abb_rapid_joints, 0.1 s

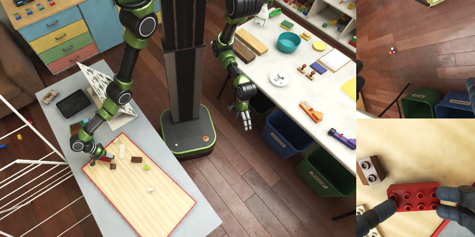R joints 60 26 45 31 -99 48, 365 -593 812, 1 2 -100, -35 -94 -2, 44, tips 0 -30 129, 12 31 131, -12 31 130. L joints 3 -24 126 0 -109 0, 370 235 953, 55 3 -84, -83 -4 -55, 126, tips 0 75 145, 12 -74 147, -12 -73 147. Torso joints 759. Base. Camera 886 -203 2107, -47 7 -88, 20 98 -3
T_ROB_R: MoveAbsJ [59.8,26.2,45.0,31.2,-98.7,47.7], vmax, fine, tool0;
T_ROB_R: g_MoveTo 43.6;
T_ROB_R: Set_thumb [0.0,-29.8,129.1];
T_ROB_R: Set_index [11.5,30.9,131.1];
T_ROB_R: Set_middle [-11.5,30.8,130.4];
T_ROB_L: MoveAbsJ [3.0,-23.9,126.1,0.0,-108.9,0.1], vmax, fine, tool0;
T_ROB_L: g_MoveTo 126.1;
T_ROB_L: Set_thumb [0.0,75.2,145.4];
T_ROB_L: Set_index [11.5,-74.1,146.5];
T_ROB_L: Set_middle [-11.5,-73.5,146.5];
Set_torso [758.9];
Set_base [0.0,0.0,0.0];

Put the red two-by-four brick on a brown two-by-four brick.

T_ROB_R: MoveAbsJ [60.9,22.8,57.3,32.0,-106.6,52.1], vmax, fine, tool0;
T_ROB_R: g_MoveTo 28.5;
T_ROB_R: Set_thumb [0.0,-7.0,115.5];
T_ROB_R: Set_index [11.5,10.6,123.1];
T_ROB_R: Set_middle [-11.5,13.6,123.4];
T_ROB_L: MoveAbsJ [3.1,-23.9,126.1,0.0,-108.8,0.0], vmax, fine, tool0;
